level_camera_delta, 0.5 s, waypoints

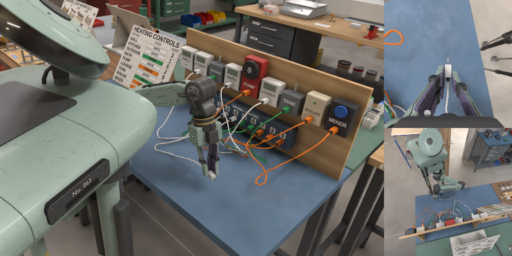R 85 624 782, 16 97 -20, -86 4 -50, 14. Base. Camera 1558, 3 52 85, 100 -5 0

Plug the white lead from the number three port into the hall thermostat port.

R408422633519437478486
